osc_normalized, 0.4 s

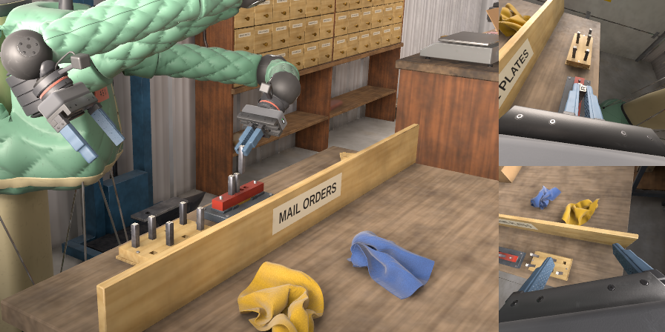R 343 -630 283, 66 -10 -74, -12 -99 3, 110. L 549 -195 153, -41 -71 -58, -86 50 0, 11. Base. Camera 711 -1786 653, -9 94 -32, 100 10 2

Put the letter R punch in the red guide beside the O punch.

[0.001, -0.003, -0.002, 0.000, 0.000, 0.000, -1.00, 0.001, 0.001, -0.150, 0.000, 0.000, 0.000, 1.00, 0.000, 0.000, 0.000]
